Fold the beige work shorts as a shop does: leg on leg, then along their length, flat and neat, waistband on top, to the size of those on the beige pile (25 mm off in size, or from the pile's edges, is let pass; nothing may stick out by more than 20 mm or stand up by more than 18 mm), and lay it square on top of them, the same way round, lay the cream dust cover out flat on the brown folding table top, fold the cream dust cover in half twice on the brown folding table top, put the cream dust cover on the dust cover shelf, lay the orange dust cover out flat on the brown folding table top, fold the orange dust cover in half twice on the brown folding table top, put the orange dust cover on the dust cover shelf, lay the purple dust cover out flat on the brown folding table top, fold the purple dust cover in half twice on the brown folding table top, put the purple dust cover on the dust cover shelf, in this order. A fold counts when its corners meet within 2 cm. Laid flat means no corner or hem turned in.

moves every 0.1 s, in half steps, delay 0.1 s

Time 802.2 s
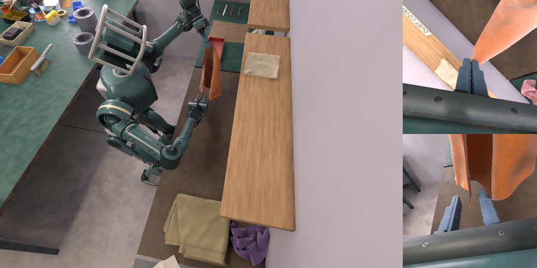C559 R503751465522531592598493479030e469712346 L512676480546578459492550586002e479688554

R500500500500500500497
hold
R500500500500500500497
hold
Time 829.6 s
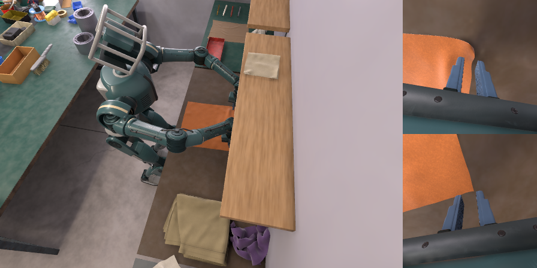C559 R547776393514599498597486483022e477699359 L557781465499600500595501469020e501715513

L503494501500524500500
L502494499500522500500
L500496500500518500500
L500498500500514500500
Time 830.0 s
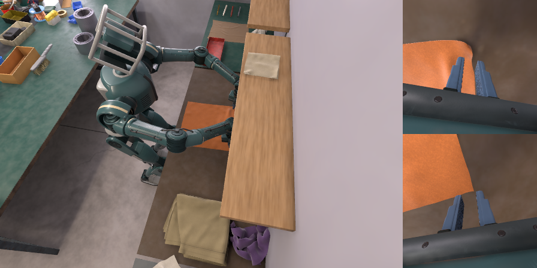C559 R547776393514599498597486483022e477699359 L558780464500600500588500453020e501714513

L500498500500510500500
L500498500500506500500
hold
hold
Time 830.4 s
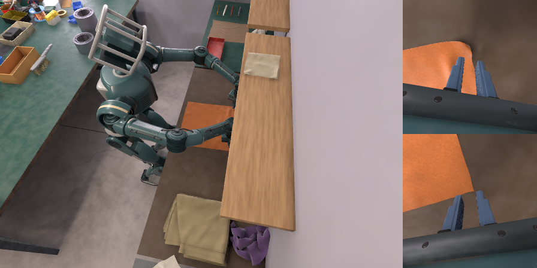C559 R547776393514599498597486483022e477699359 L558779464499600500585501447020e501714513

L500500504500504500480
L501500509500508500500
L501502513500514500500
L500502516500520500500
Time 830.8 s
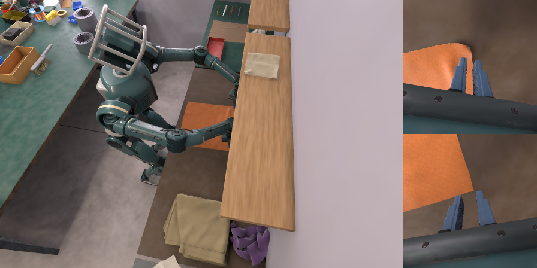C559 R547776393514599498597486483022e477699359 L558780466500600500582500442000e501714514

L500502516500522500500
L500502516500522500500e498494513
L501502513500522500500e499494510
L502502511500522500500e498498508
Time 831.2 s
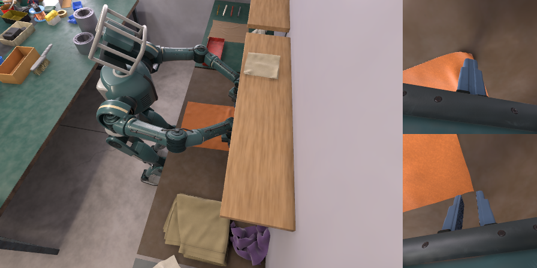C559 R547776393514599498597486483022e477699359 L558780469500600500572500431000e500714517

L500502507500522500500e500500504
L500502504500522500500
L499508503500514500500
L500512500
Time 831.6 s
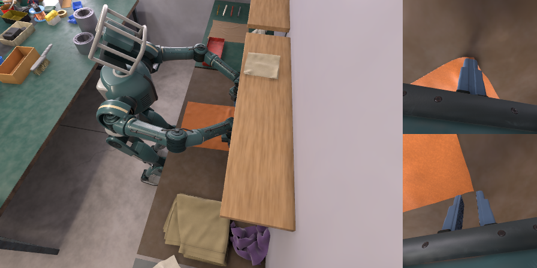C559 R547776393514599498597485483022e477699359 L558780471500600500560500420000e500714518

L500510500
L500506500
L500504500
hold
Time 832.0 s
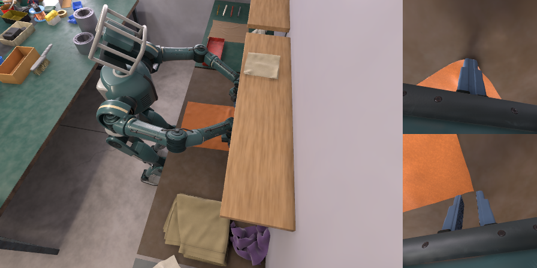C559 R547776393514599498597486483022e477699359 L558782471500600500560500420000e500715517

hold
hold
L499500498
hold
L496502498
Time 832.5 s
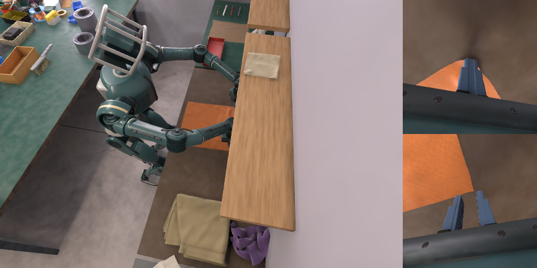C559 R547776393514599498597486483022e477699359 L557782471500600500560500420000e500715517

L495502496
L494502494
L494502494
L495504496
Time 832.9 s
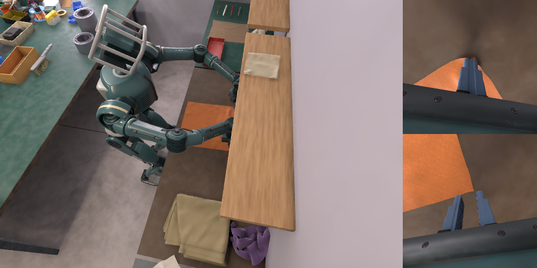C559 R547776393514599498597486483022e477699359 L556783469500600500560500420000e500715517

L496504498
L496504498
L496504498
L496504498
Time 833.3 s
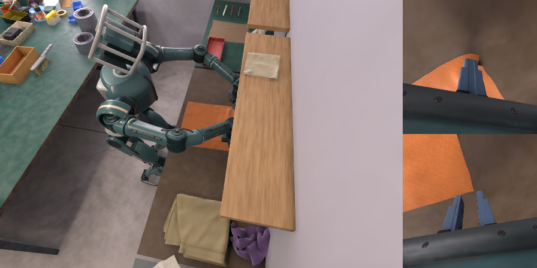C559 R547776393514599498597486483022e477699359 L555784469500600500560500420000e500716517

L496504498
L496504498
L496504498
L497504499
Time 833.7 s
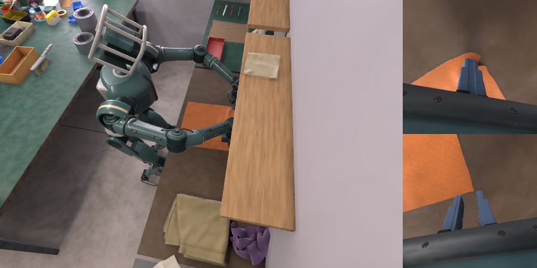C559 R547776393514599498597486483022e477699359 L555785468500600500560500420000e500716518

hold
hold
hold
L500502500
hold
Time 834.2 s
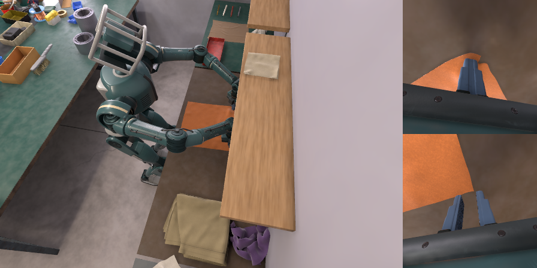C559 R547776393514599498597486483022e477699359 L554785468500600500560500420000e500716518

L500504500
L500506500
L500506500
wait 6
L502506503
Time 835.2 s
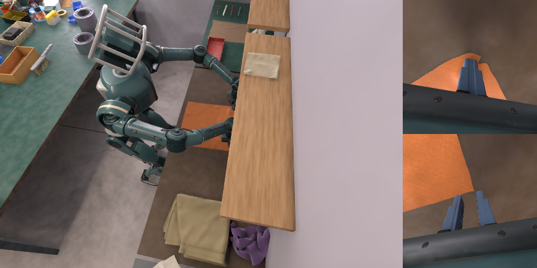C559 R547776393514599498597485483022e477699359 L555786468500600500560500420000e500717518

L503506505
L504506507
L505506509
L505506509
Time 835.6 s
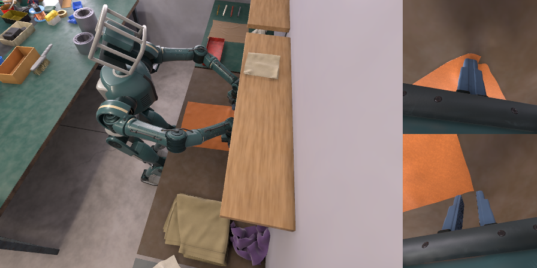C559 R547776393514599498597485483022e477699359 L555786469500600500560500420000e500717518

L503506510
L503506510
L503506510
L505506509
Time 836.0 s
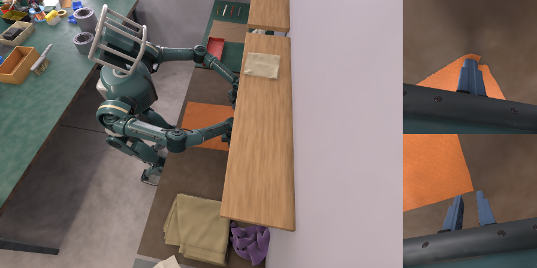C559 R547776393514599498597485483022e477699359 L556786470500600500560500420000e500717518

L505506509
L503506510
L503506510
L503506510
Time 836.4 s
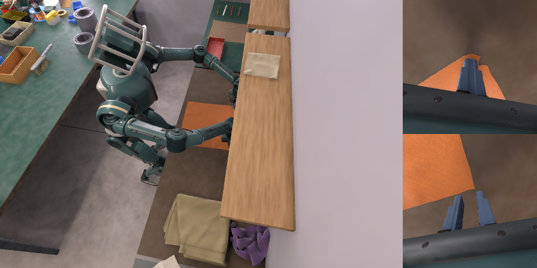C559 R547776393514599498597485483022e477699359 L557786472500600500560500420000e500717518

L502506508
hold
hold
L501500502
L500498504
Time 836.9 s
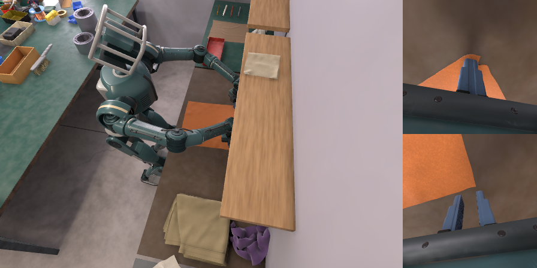C559 R547776393514599498597485483022e477699359 L557785472500600500560500420000e499717518

L499492503502502499500
L501484502
L502482499
L503482498
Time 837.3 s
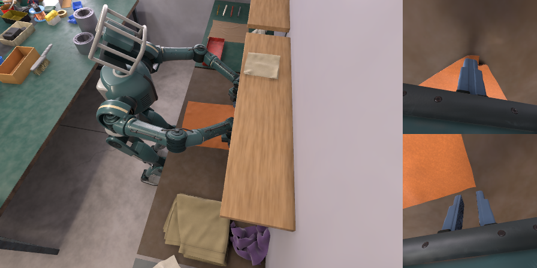C559 R547776393514599498597486483022e477699359 L557783473500600501559500419000e500716519

L504486495
L506488494
L504492495
L502494496
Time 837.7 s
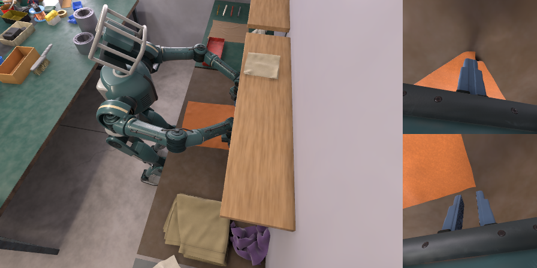C559 R547776393514599498597486483022e477699359 L558780472500600501559501419000e500714518

hold
hold
hold
L503500501500492500500
L504500502500486500500
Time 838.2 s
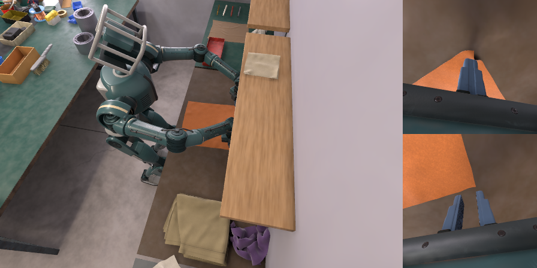C559 R547776393514599498597486483022e477699359 L558780471500600501559501420000e500714517

L505500504500478500500
L506500506500472500500
L507500505500470500500
L507502505500470500500
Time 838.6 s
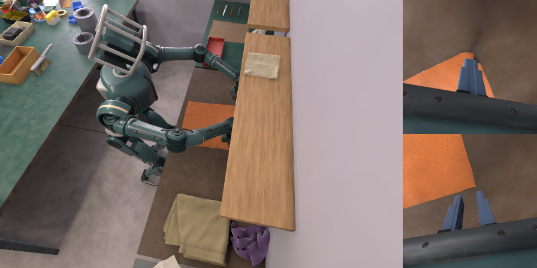C559 R547776393514599498597486483022e477699359 L560780472500600501573501431000e500715517

L506502506500470500500
L505500504500470500500
L506500506500468500500
L506504506500468500500
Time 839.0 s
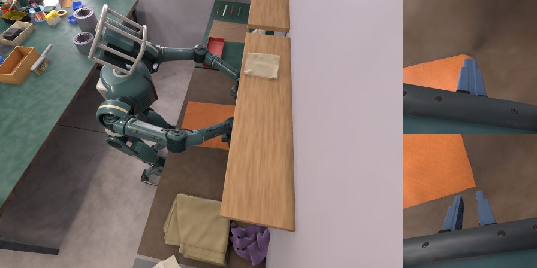C559 R547776393514599498597486483022e477699359 L561780473500600501587501450000e500715516

L506508506500470500500e499500498
L506508503500470500500e500496496
L504510502500472500500
L501512502500476500500
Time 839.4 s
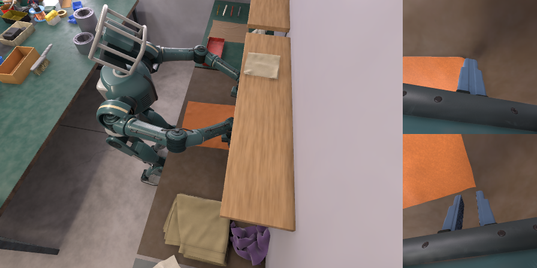C559 R547776393514599498597486483022e477699359 L562781475500600500596501472000e500715515

L501514502500486500500
L502516499
L502514499
L500508500
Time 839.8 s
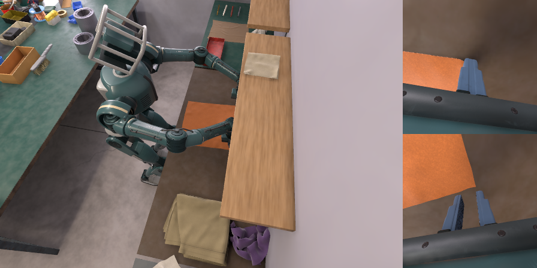C559 R547776393514599498597486483022e477699359 L563785475499600500598501480000e500717514

hold
hold
L500502500
hold
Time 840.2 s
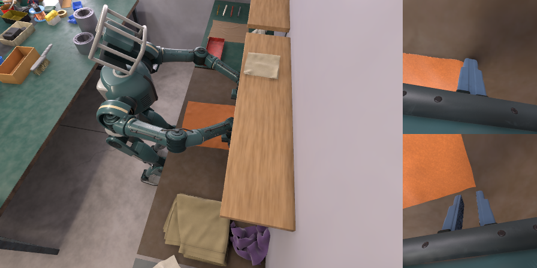C559 R547776393514599498597486483022e477699359 L563785475499600500598501480000e500717514

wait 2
L500502500
L500504500
L500504500
L500504500
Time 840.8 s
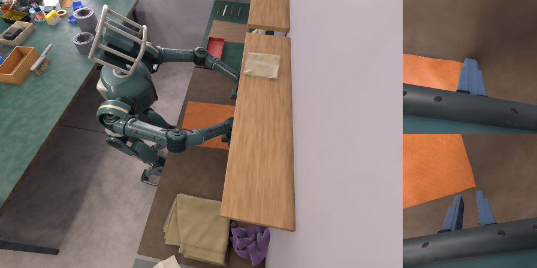C559 R547776393514599498597485483022e477699359 L563786475499600500598501480000e500717514

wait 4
L500506504
L501504506
L502504508
L502504508
L502504508
